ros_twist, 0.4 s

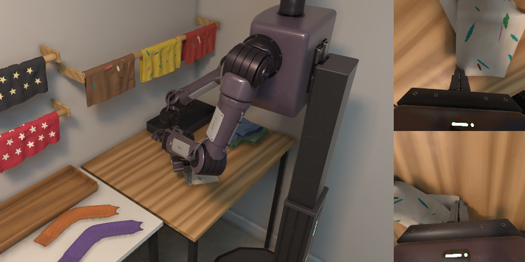R 489 -18 818, -10 1 -100, 99 -14 -10, 2. L 346 77 819, -8 -7 -99, -73 -67 10, 2. Base. Camera -287 1061 1822, 44 -72 -54, -84 -53 3

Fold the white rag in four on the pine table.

right_twist: {linear: {x: 0.006, y: -0.008, z: 0.104}, angular: {x: 0.04, y: -0.07, z: -0.37}}
right_gripper: {position: 0.000}
left_twist: {linear: {x: -0.009, y: -0.014, z: 0.102}, angular: {x: -0.02, y: -0.08, z: 0.11}}
left_gripper: {position: 0.000}
cmd_vel: {linear: {x: 0.000, y: 0.000}, angular: {z: 0.000}}
